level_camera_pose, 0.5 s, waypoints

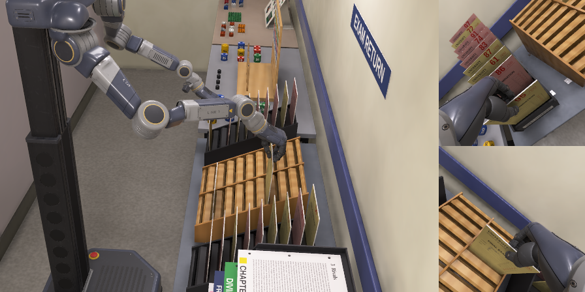R 206 972 1512, 1 100 10, 99 -2 11, 0, tips 15 39 125, 20 52 126, 3 50 126, -12 48 122, -27 49 110. L -8 1115 2015, 0 100 0, -99 0 16, 6, tips 15 -37 125, 21 -58 125, 4 -58 125, -12 -58 122, -27 -59 110. Base. Camera 2014, 2 53 85, 100 -3 0
R551743628501600510599498511000t500500500i500500500m500500500r500500500l500500500 L498779754500600500401500516006t500500500i500500500m500500500r500500500l500500500 B500500500

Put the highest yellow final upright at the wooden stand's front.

R552753632501600502599499510000t500512496i501491497m500497499r500498499 L498779754500600500401500516000t500489498i499506499m500504499r500508500l500507500
